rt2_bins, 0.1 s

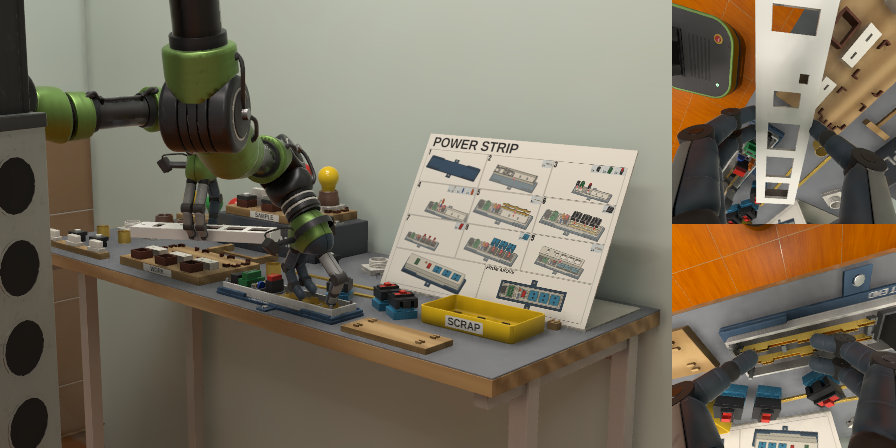R 469 -220 24, 16 -6 -99, 49 87 2, 51, tips 0 -35 132, 12 34 136, -12 32 131. L 564 52 107, -1 0 -100, 99 16 -1, 51, tips 0 34 145, 12 -34 146, -12 -34 146. Base. Camera -957 -877 444, 90 40 -18, 40 -92 0

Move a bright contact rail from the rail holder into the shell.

0 128 128 129 128 128 128 148 128 128 128 128 128 128 128 128 128 128 128 128 128 128 128 181 128 128 128 128 128 128 128 128 128 128 128 128
